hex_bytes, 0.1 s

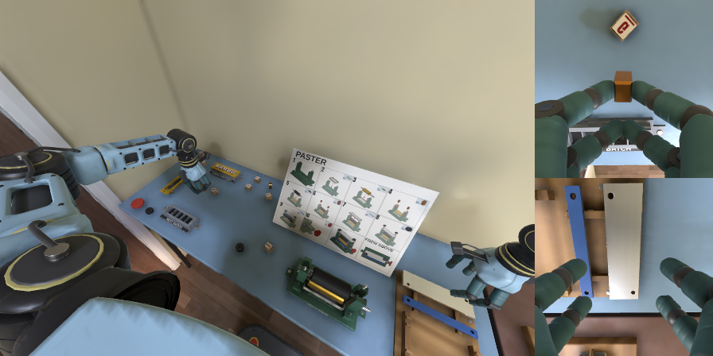R 495 513 138, 0 100 0, 48 0 88, 58, tips 19 -37 131, 19 37 131, -19 37 131, -19 -37 131. L -270 542 480, -1 100 1, 86 1 -51, 8, tips 18 11 130, 19 -13 131, -19 -7 128, -19 5 128. Base. Camera 638, 0 71 70, 100 0 0

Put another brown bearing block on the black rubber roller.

8008008008008008007918008008008008008008008008008008008007D99517A5800800800FFF800800800800800800800800800800800800800800800
